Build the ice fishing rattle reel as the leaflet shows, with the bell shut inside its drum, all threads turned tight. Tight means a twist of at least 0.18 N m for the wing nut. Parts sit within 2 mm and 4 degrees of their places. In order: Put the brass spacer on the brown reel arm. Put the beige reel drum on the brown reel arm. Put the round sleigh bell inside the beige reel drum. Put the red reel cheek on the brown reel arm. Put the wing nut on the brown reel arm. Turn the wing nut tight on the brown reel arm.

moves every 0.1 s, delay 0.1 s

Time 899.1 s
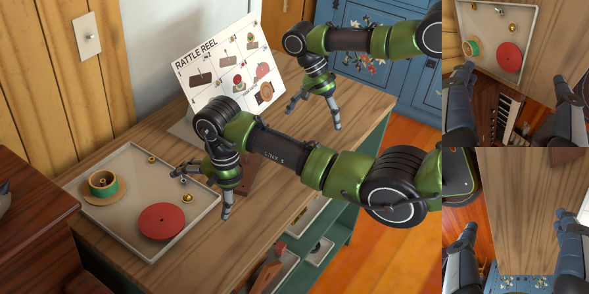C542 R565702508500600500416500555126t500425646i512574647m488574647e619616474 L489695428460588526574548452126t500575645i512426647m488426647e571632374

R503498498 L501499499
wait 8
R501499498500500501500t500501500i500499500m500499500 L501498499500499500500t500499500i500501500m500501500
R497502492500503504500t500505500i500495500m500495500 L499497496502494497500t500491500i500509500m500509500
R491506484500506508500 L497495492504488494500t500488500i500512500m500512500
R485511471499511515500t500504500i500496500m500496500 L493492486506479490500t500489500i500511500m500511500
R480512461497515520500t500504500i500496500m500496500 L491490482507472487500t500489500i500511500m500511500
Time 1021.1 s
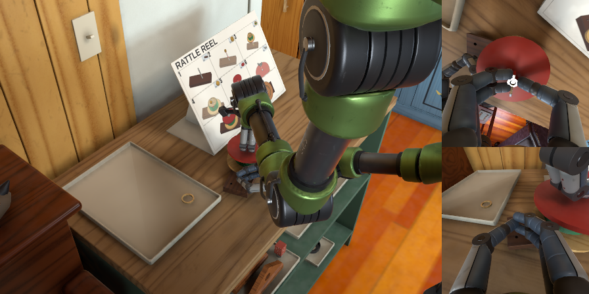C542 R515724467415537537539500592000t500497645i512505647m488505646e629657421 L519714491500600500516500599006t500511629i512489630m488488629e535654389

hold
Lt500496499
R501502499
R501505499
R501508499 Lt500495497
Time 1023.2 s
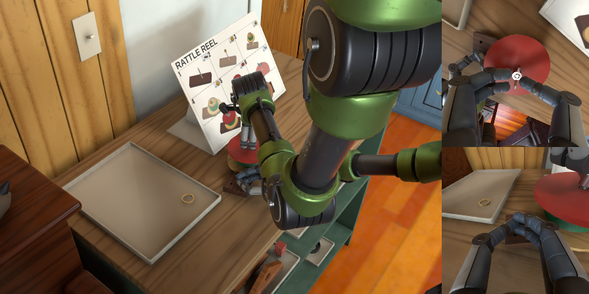C542 R514727468414535537539499592000t500497644i512505647m488504645e626656423 L520709489500600500516500599013t500515630i512486630m488485630e535654387

L500497486t500525513i500475515m500474517
L504499484t500518514i500478516m500479515
Rt500501500 L508500481m500489509
L511500480t500507505m500496502
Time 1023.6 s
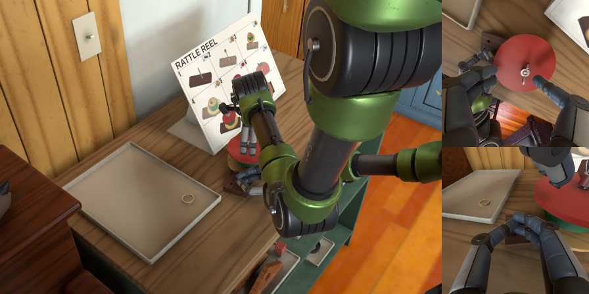C542 R514727468414535537539499592000t500497644i512505646m488504644e626656423 L520707484500600500516500599068t500541642i512457645m488456645e536656382

L508501478i500499501m500499501
L502501477
Rm500500501 L493501478
L485501480
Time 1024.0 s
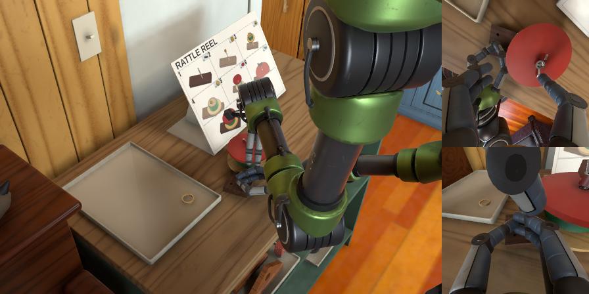C542 R514727468414535537539499592000t500496644i512505646m488504645e626656423 L523707478500600500516500599076t500548645i512455647m488454647e538657377

L479501487t500497500
Rt500501499 L475500495
Rm500501501 L475500505
L478500514t500498500
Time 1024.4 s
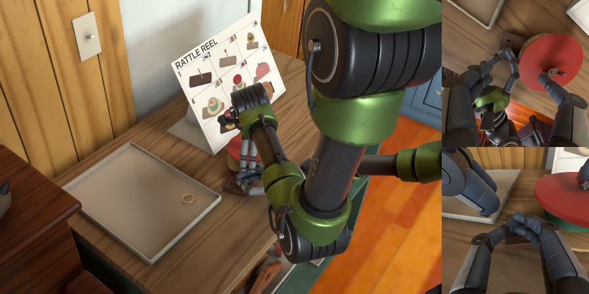C542 R514727468414535537539499592000t500496644i512505646m488504644e626656423 L517708473500600500516500599075t500547645i512455647m488454647e537657374

L485501520
L493501524
Rm500500502 L503501523
L512500521t500502501
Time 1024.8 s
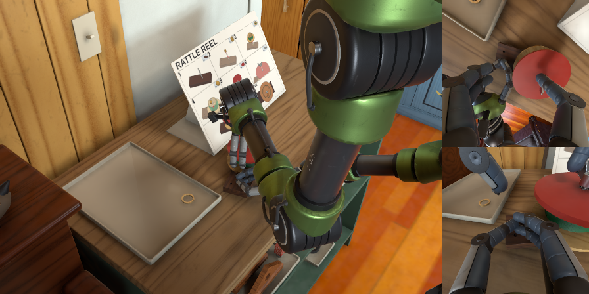C542 R514727468414535537539499592000t500497644i512505646m488505644e626656423 L513708479500600500516500599072t500543645i512455647m488454647e535656380

L519500514t500504501
L523500507
L522501496t500504500
L520501487
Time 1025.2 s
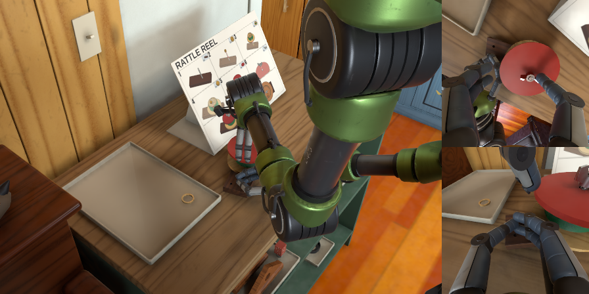C542 R514727468414535537539499592000t500496644i512505646m488504644e626656423 L519708483500600500516500599075t500546646i512455647m488454647e536656382

L513501480t500502499
Rt500501500 L505501477t500500499
Rt500501500 L495501476
Rt500501500 L486501479t500497500
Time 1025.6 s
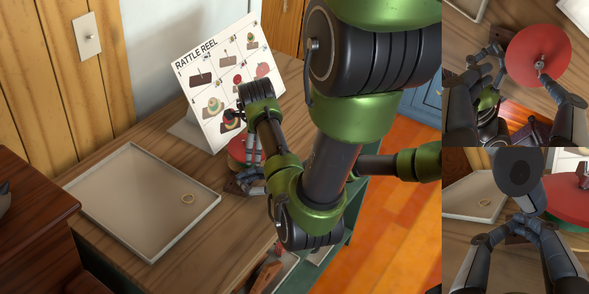C542 R514727468414535537539499592000t500496644i512505646m488504644e626656423 L523708479500600500516500599079t500550645i512455647m488454647e538657377

Rt500501500 L479501486t500496500
Rt500500499 L476501494t500495500
L475501504t500495500
L478501512
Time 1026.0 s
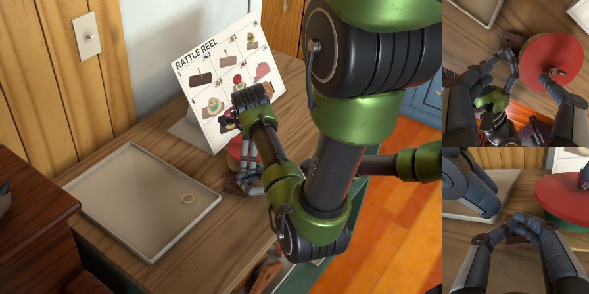C542 R514727468414535537539499592000t500496644i512505646m488504644e626656423 L518708473500600500516500599076t500547645i512455647m488454647e537657374

Rt500501500 L484500519
L492501523
L501500524t500501501
L510501522t500502501
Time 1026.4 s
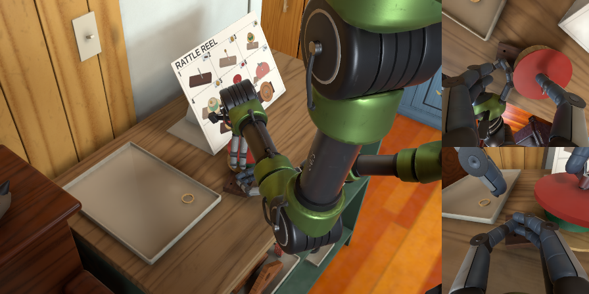C542 R514727468414535537539499592000t500496644i512504646m488504644e626656423 L513708479500600500516500599071t500543645i512455647m488454647e535656380

L517501515t500504501
L522501508t500505500
L523501497t500505500
L521501489t500504500
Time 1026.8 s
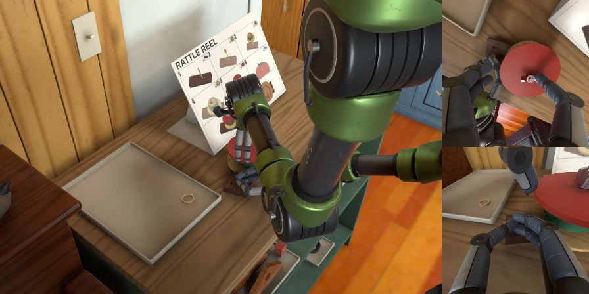C542 R514727468414535537539499592000t500496644i512504646m488504644e626656423 L518708483500600500516500599074t500545646i512455647m488454647e536656382

L514501481t500502500
L506500478
L495501478t500499499
L488501481t500498499
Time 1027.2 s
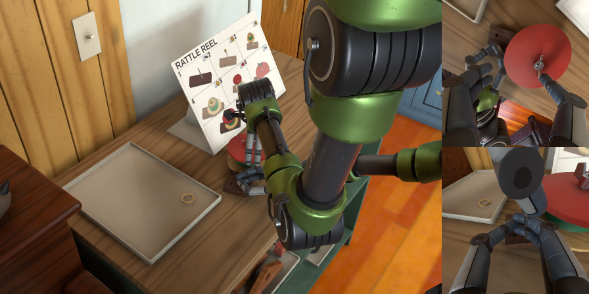C542 R514727468414535537539499592000t500496644i512504646m488504644e626656423 L523708479500600500516500599078t500550646i512455647m488454647e537657377

L488501488t500497500
Lt500496500
Lt500495500
L497500499t500495500
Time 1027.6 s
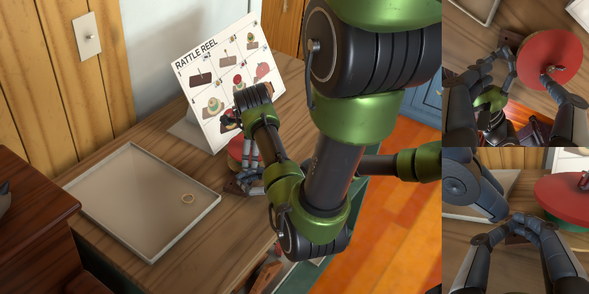C542 R514727468414535537539499592000t500496644i512504646m488504644e626656423 L520708474500600500516500599078t500549645i512455647m488454647e538657373

hold
Lt500496500
hold
L497501500
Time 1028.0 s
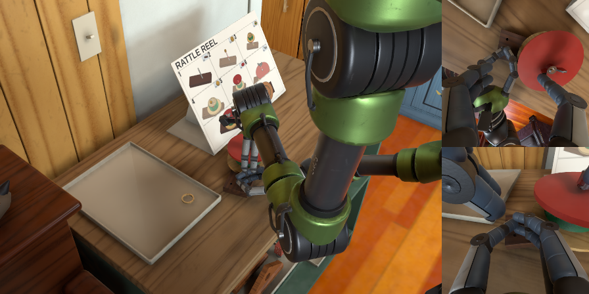C542 R514727468414535537539499592000t500496644i512504646m488504644e626656423 L520708474500600500516500599075t500546645i512455647m488454647e538657373

L492501499
L484501498
L480501502t500499501
L478501508t500500501
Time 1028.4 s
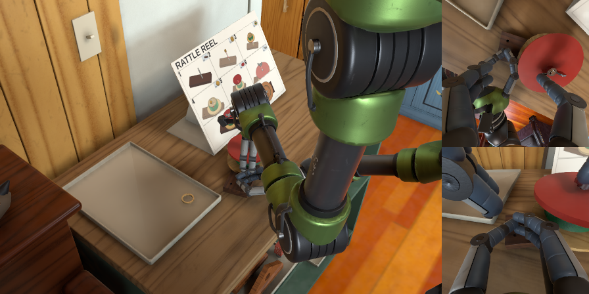C542 R514727468414535537539499592000t500496644i512504646m488504644e626656423 L518708474500600500516500599073t500545645i512455647m488454647e537657374

L483501517
L490501522t500502500
L499500524t500503500
L508501522
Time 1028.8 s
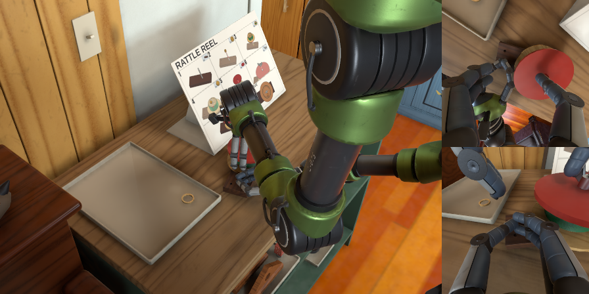C542 R514727468414535537539499592000t500496644i512504646m488504644e626656423 L513709477500600500516500599072t500543646i512455647m488454647e536656378

L516501517t500505500
L521501510t500505499
L523501500t500505499
L521501491
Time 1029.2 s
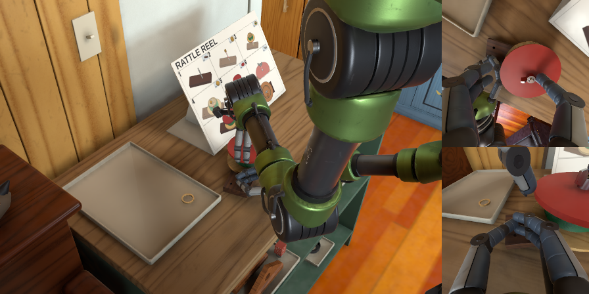C542 R514727468414535537539499592000t500496644i512504646m488504644e626656423 L518709483500600500516500599075t500547646i512455647m488454647e536656382

L516501482
L509501478
L499501476t500498500
L490500478
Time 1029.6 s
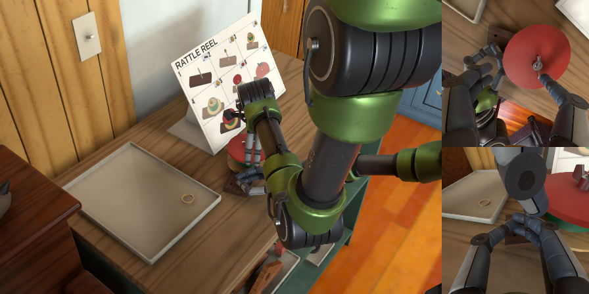C542 R514727468414535537539499592000t500496644i512504646m488504644e626656423 L523709479500600500516500599079t500551645i512455647m488454647e537657378

L482501483t500496501
L477501490t500495501
L475501499
L476501508t500496500
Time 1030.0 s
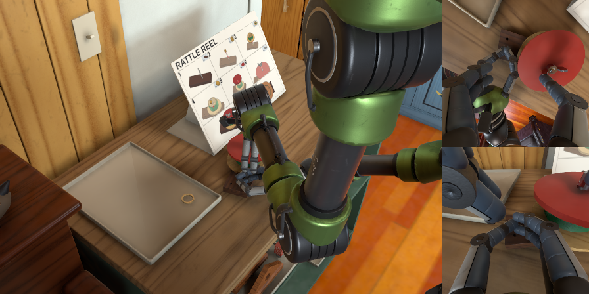C542 R514727468414535537539499592000t500496644i512504646m488504644e626656423 L518709473500600500516500599076t500548646i512455647m488454647e538657373

L481500517t500497500
L488501522
L497500524
L507501523t500502500
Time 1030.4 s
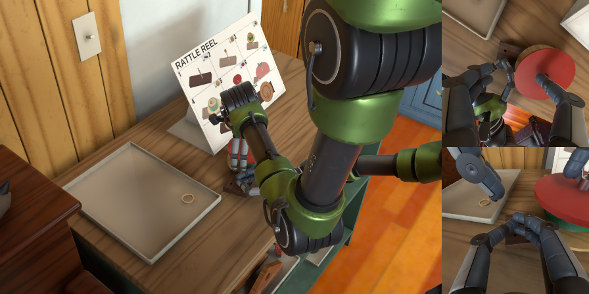C542 R514727468414535537539499592000t500496644i512504646m488504644e626656423 L513709477500600500516500599071t500543646i512455647m488454647e536656378

L515501518t500504500
L521501511t500505500
L523501501t500506500
L521501492
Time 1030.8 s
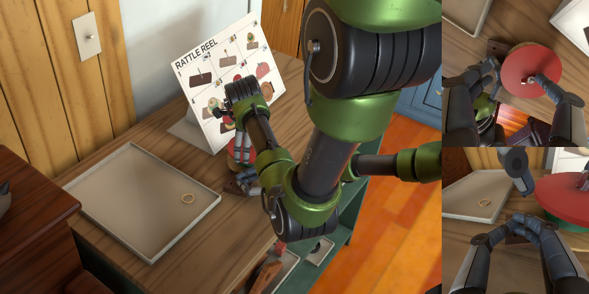C542 R514727468414535537539499592000t500496644i512504646m488504644e626656423 L517709483500600500516500599073t500545646i512455647m488454647e536656382

L515501484t500503499
L508501480
L502501483t500499500
Lt500497500
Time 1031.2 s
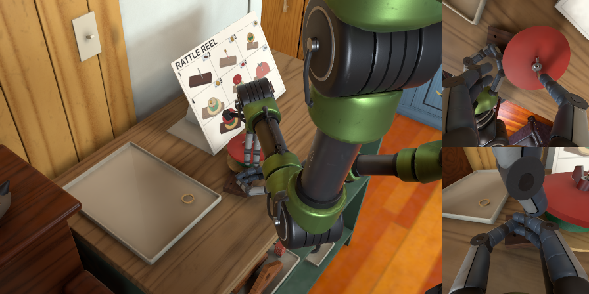C542 R514727468414535537539499592000t500496644i512504646m488504644e626656423 L523709479500600500516500599079t500551645i512455647m488454647e538657377

hold
Lt500495500
Lt500495501
Lt500494501
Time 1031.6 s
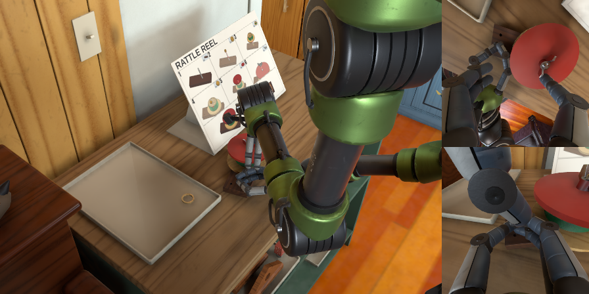C542 R514727468414535537539499592000t500496644i512504646m488504644e626656423 L523709477500600500516500599078t500550645i512455647m488454647e538657376

hold
L499500500t500499500i500508491m500507492
L498499500499501500500i500512486m500512487
L498498502498502501500i500512486m500512485
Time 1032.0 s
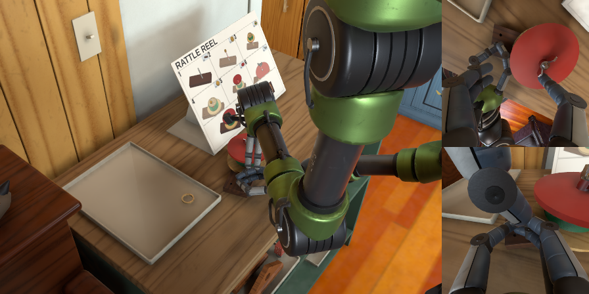C542 R514727468414535537539499592000t500496644i512504646m488504644e626656423 L523709477500600500516500599074t500548646i512457645m488457645e538657376

L498498504497503501500t500499500i500510491m500511490
L498499507495504502500t500499500i500510496m500510495
L497500509494505502500t500501500i500510499m500510499
L497501511492505503500t500498500i500501500m500501500
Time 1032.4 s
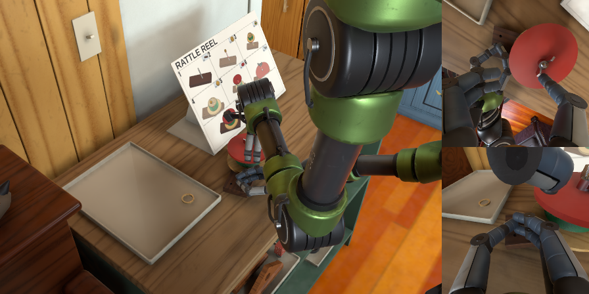C542 R514727468414535537539499592000t500496644i512504646m488504644e626656423 L522708478499600497519503598059t500548645i512472631m488472631e537656378

L496501512492506503500t500493500i500500499m500500499
L496501513491507503500t500494496i500505500m500505500
L496501513491508503500t500488485i500505500m500505500
L497502513490508503500t500489485
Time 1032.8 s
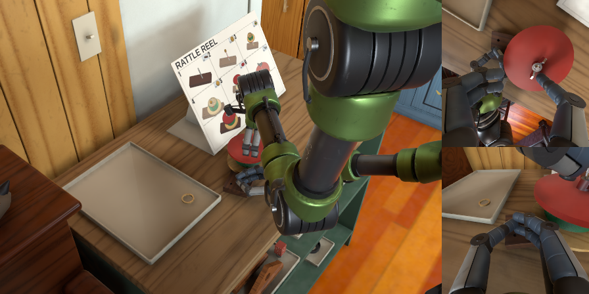C542 R514727468414535537539499592000t500496644i512504646m488504644e626656423 L521709482495599487526513596047t500542643i512478630m488478630e535654389

L497504513490507503500t500489489i500503500m500503500
L497506513490507503500t500489495
L496507512491507502500t500490498
L496507511492506502500t500494499
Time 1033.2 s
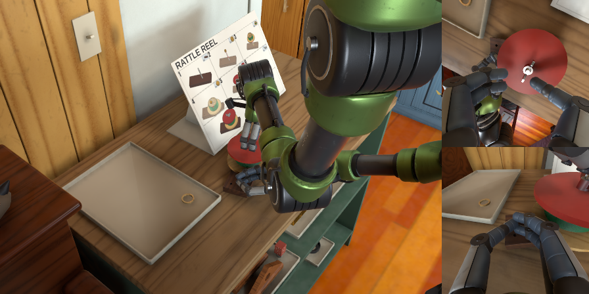C542 R514727468414535537539499592000t500496644i512504646m488504644e626656423 L521710486490597477533525591029t500527630i512482631m488481630e534651399

L497507509493505501500t500499499i500502499m500503499
L497507507494504501500t500498500i500501500m500501500
L498507505495503501500t500499500
L498506503t500497499i500502499m500501499
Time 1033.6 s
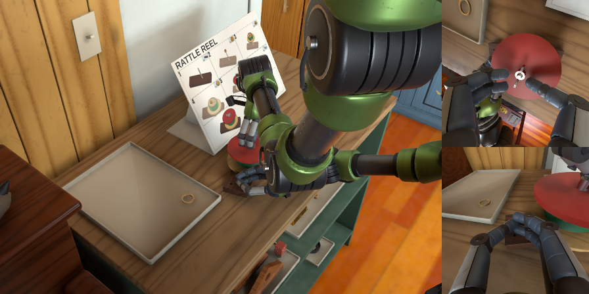C542 R514727468414535537539499592000t500496644i512504646m488504644e626656423 L520712489487595470537533587023t500523629i512483630m488483630e534648406

Lt500498500i500499500m500499500
L499502501500501500500t500499500i500500499m500501500
Lt500498500i500501500m500502500
Rm500502502 L499501500t500498501i500499501m500499501
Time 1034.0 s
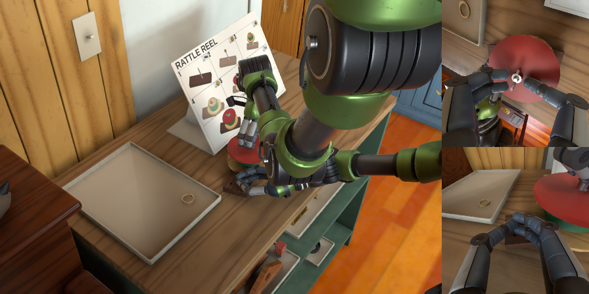C542 R514727468414535537539499592000t500496644i512504646m488504644e626656423 L520713489486594469538535586021t500521629i512483630m488483630e534647407

Lt500499500i500500501m500499500
Lt500499501i500499501m500498501
Li500499500
L498501500
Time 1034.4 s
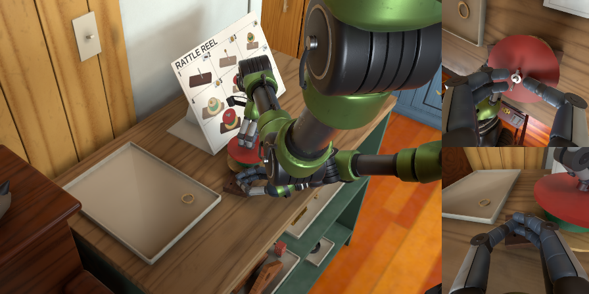C542 R514727468414535537539499592000t500496644i512504646m488504644e626656423 L520713489486594469538534586020t500520629i512483631m488483630e534647407

L497502500
hold
hold
hold
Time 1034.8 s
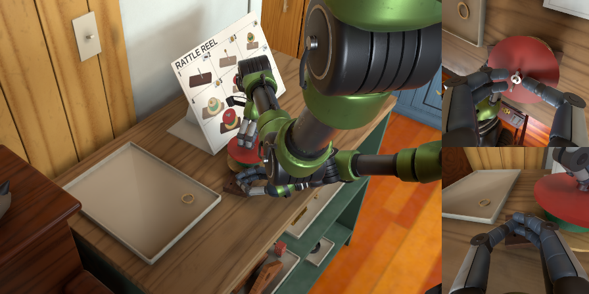C542 R514727468414535537539499592000t500496644i512504646m488504644e626656423 L519714489486594469538534586019t500518629i512482631m488482631e533647407

Lt500497500i500503500m500504500
Lt500495500i500505500m500505500
Lm500505500
Lt500501500i500505500m500505500
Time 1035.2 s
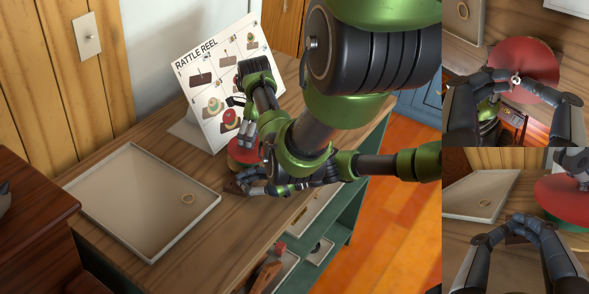C542 R514727468414535537539499592000t500496644i512504646m488504644e626656423 L519714489486594469538534586013t500515629i512485631m488486631e533647407

Lt500501500i500505500m500505500
Li500505500m500501500
Li500505500
Li500505500
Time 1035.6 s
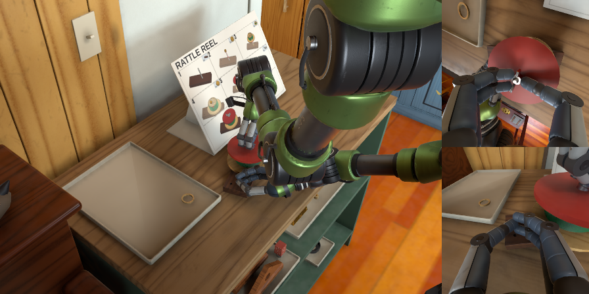C542 R514727468414535537539499592000t500496644i512504646m488504644e626656423 L519714489486594469538534586010t500516629i512491631m488488632e533647407

Li500500499m500502499
Lt500494497i500503498m500506497
Lt500489494i500507495m500509495
Lt500490494i500507496
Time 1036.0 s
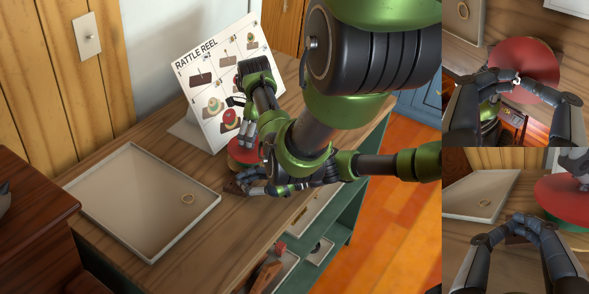C542 R514727468414535537539499592000t500496644i512504646m488504644e626656423 L519714489486594469538534586007t500515629i512492630m488489631e533647407

L499500500500501499500t500491494i500507496m500509495
L500500500500507499500
L500500500500515500500t500491495i500507496m500510495
L500500499500522500500t500492497
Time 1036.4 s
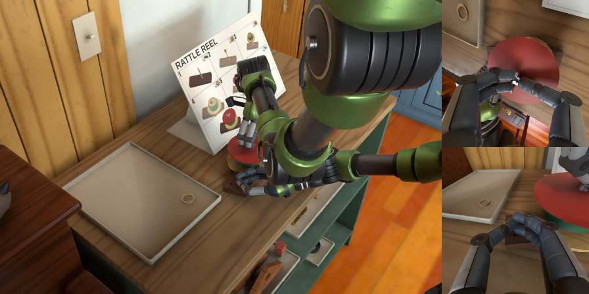C542 R514727468414535537539499592000t500496644i512504646m488504644e626656423 L519714489485594470544534583004t500513627i512493630m488490631e533647407

L500500499500525500500
L500500499500526500500t500491496i500509495m500510494
L500500499499527500500t500490494i500511493m500511493
L499500499499527500500t500488493i500512492m500512492
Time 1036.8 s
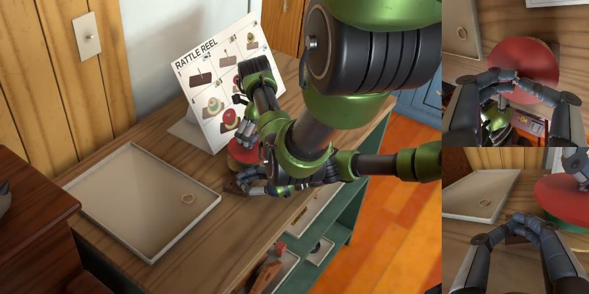C542 R514727468414535537539499592000t500496644i512504646m488504644e626656423 L519714490476594475565534568004t500512627i512493630m488490631e534647406

L499500499499527500500
L499500499500527500500
L499500499500526500500t500489494
L499500499500526500500
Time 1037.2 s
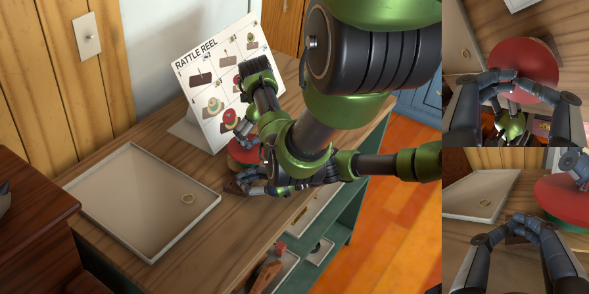C542 R514727468414535537539499592000t500496644i512504646m488504644e626656423 L519714490470594483582534546004t500512627i512493630m488490631e534648406

L499500499500526500500
Rt500501500 L499500499499527500500
L499500499499527500500
L499500499499527500500
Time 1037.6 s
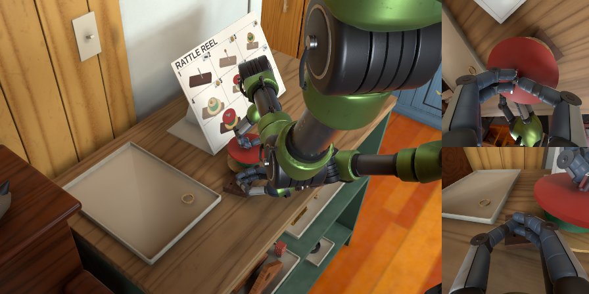C542 R514727468414535537539499592000t500496644i512504646m488504644e626656423 L519714490467594491591534524004t500512627i512493630m488491631e534648406

L499500499500527500500
L499500499500527500500
Rt500500499 L499500499500527500500
L499500499499527500500i500514490
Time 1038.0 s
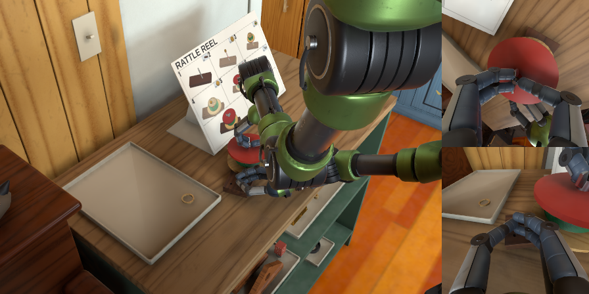C542 R514727468414535537539499592000t500496644i512504646m488504644e626656423 L519714490466594503594534493004t500512627i512492631m488491630e534648405

L499500499499526500500
Rt500501500 L499500499500526501500
L499500499500526501500
L499501499500522501500
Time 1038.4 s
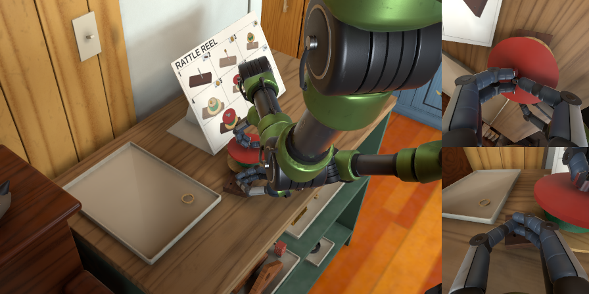C542 R514727468414535537539499592000t500495644i512504646m488504644e626656423 L519714490468594511589534470004t500512627i512491631m488492630e534648405

L499501499500517500500t500490495i500516488m500509494
L499501500500513500500
L499501500500510500500
Rm500501502 L499501500499510501500t500490496i500518487m500507495
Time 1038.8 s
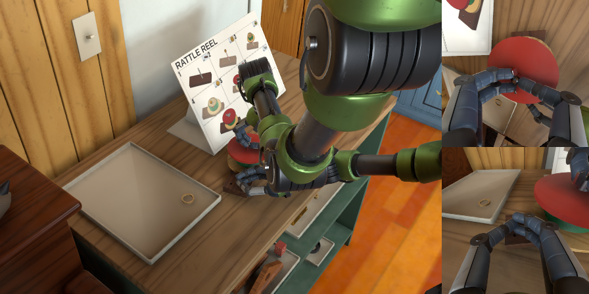C542 R514727468414535537539499592000t500495644i512504646m488504644e626656423 L519714490471594517582534454004t500512627i512489632m488494629e534649404

L499501500500509501500
L499501500500510501500
L499501500500510501500i500519486
L499501500500510501500
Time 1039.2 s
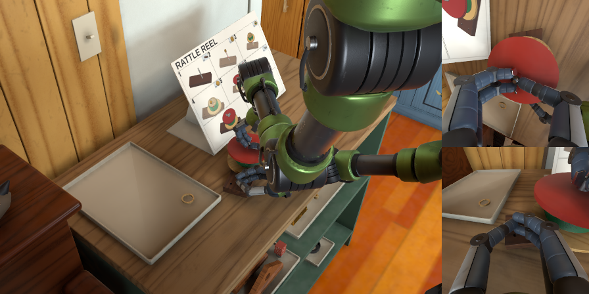C542 R514727468414535537539499592000t500495644i512504646m488504644e626656423 L519714490473594520577534445004t500512627i512489632m488494629e534649404

L499501500500509501500
L499501500500509500500
L499501500500509500500
L499501500500510501500i500519485m500506496
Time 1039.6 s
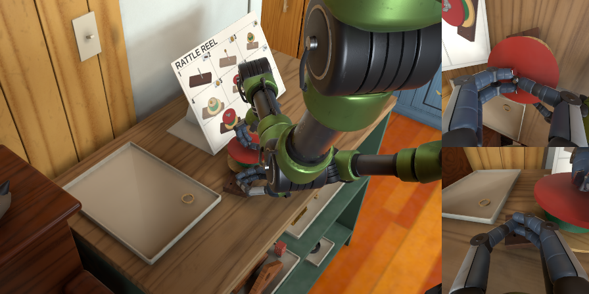C542 R514727468414535537539499592000t500495644i512504646m488504644e626656423 L519714490475594522571533438003t500512627i512489632m488494629e534649404

L499501500500510501500
L499501500500510501500
L499501500500510501500t500491497i500520484
L499501500500510501500
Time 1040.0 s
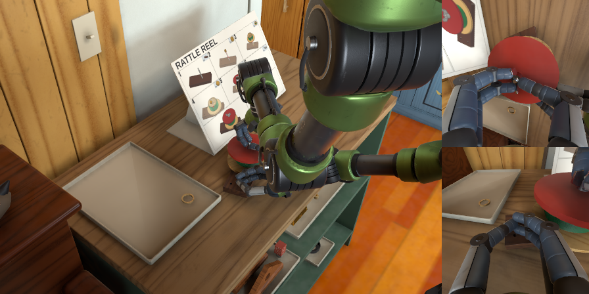C542 R514727468414535537539499592000t500495644i512504646m488504644e626656423 L519714490477594524565533431003t500512627i512489632m488495629e534649404

L499501500500510501500
L500501500501510501500i500521483m500504497
L500501500501509500500
L500501500501509500500
